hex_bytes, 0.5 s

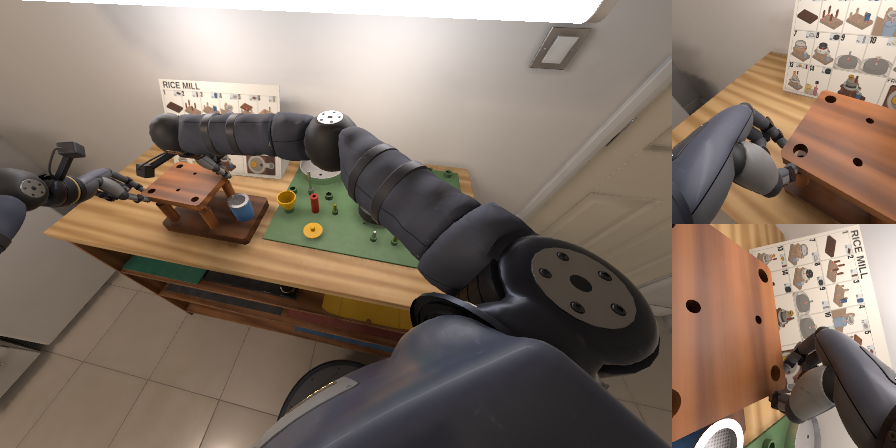R -322 413 524, 30 92 23, -57 -2 82, 13, tips 15 27 123, 15 64 125, 6 45 62, -10 43 56, -22 41 51. L -506 414 426, 40 86 31, 58 2 -81, 10, tips 14 -30 123, 15 -66 124, 6 -45 63, -10 -43 56, -22 -42 51. Base. Head -34 52. Camera 553, 0 78 62, 100 0 0

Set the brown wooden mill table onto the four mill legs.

8018278317987E67B1FFF8008008008008008008008008008008008008008008007F082F82484C8197C7FFF800800800800800800800800800800800800800800800800800800800800
